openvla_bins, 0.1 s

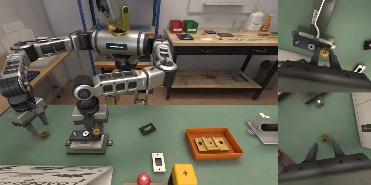R -413 147 574, 0 80 61, -21 59 -78, 46. L -165 152 531, 0 80 60, 99 -6 8, 29. Base. Camera 1384, 0 -80 -60

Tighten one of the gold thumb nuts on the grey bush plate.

128 134 133 128 128 128 106 128 128 128 128 154 147 0 128 128 128
